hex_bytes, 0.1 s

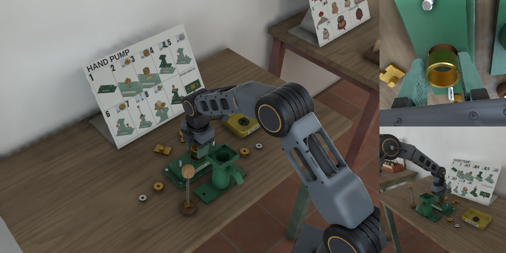R 24 936 889, 0 100 0, 65 1 -76, 40. Camera 1009, 0 69 73, 100 0 0

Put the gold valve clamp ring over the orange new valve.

7FF7FD820800800800FC5
